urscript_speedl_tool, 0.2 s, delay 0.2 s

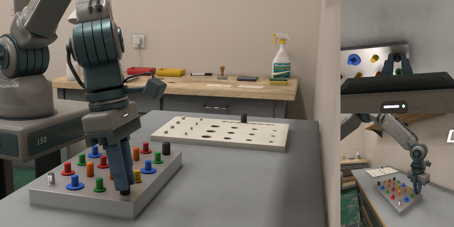R -75 262 677, 17 98 -6, -31 0 -95, 16. Camera 315, 0 22 98, 100 0 0

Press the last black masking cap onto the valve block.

speedl(in_tool([0.003, -0.001, -0.003, 0.00, 0.00, 0.00]), a=5)
rq_move(183)
